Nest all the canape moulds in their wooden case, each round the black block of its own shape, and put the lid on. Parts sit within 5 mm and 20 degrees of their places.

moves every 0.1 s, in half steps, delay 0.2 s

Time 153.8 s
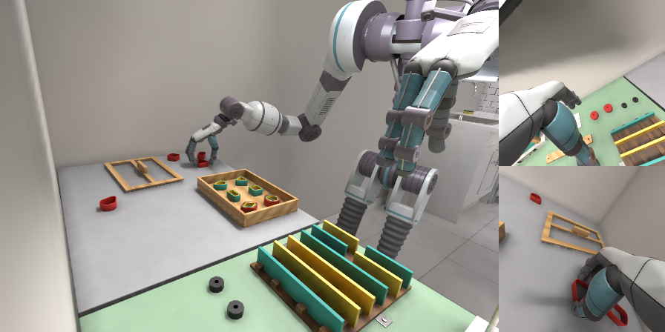C520 R457596529501600500402501480046t522525653i534591655m509591654e578564594 L558519338501600500577499563119t522514652i530370654m506370654e684506332

Rt500508499i500498499m500498499
Rt501509499i500497499m500497499
Ri499495499m500496499
R500496500t501508498m500495499
R500476500
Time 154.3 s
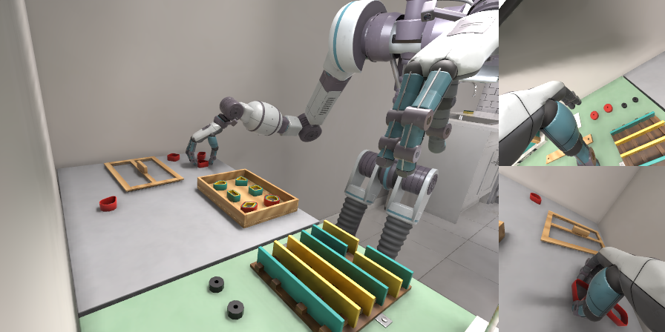C520 R457596529501600500402501480043t522527653i534590654m509590654e578564594 L558519338501600500577499563119t522514652i530370654m506370654e684506332

R500456498500498500500t501509499
R505444493500484500500
R512446486500470500500
R523456476500464500500
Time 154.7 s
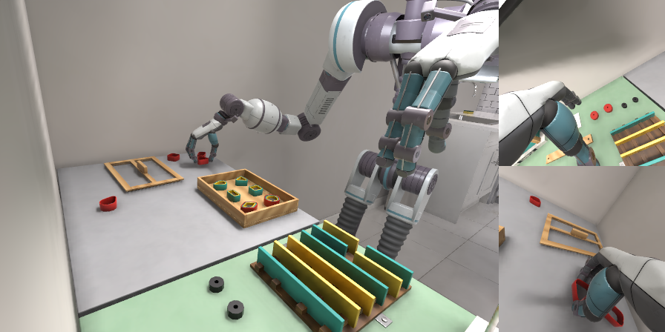C520 R457590529500600500402500478043t522526653i533589654m509589654e576561596 L558519338501600500577499563119t522514652i530370654m506370654e684506332

R531470467500462498500
R536480458500462498500
R538488456500462498500
R540494455498464500500
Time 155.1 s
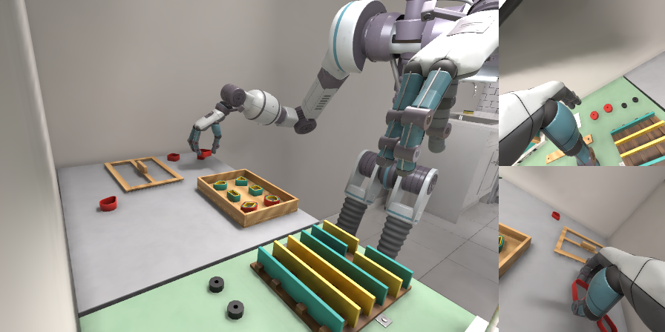C520 R462581523500600501411500454043t522527653i533590654m509589654e572554604 L558519338501600500577499563119t522514652i530370654m506370654e684506332

R540496455498464500500
R542500455498462498500
R540502455498462498500
R540502455498462498500
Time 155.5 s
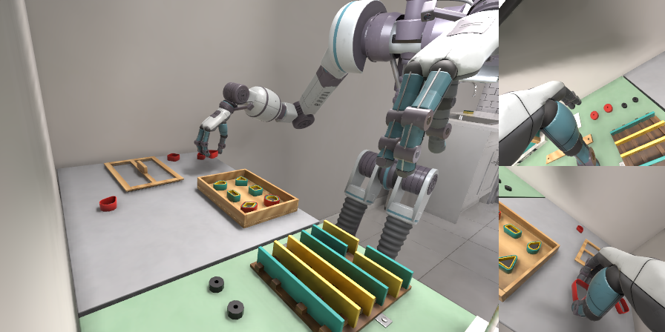C520 R470580515500600501425500434043t522527653i533590654m509589654e570551608 L558519338501600500577499563119t522514652i530370654m506370654e684506332

R539500453500462498500
R539500453500464498500
R540500455498464498500
R540502455498462498500
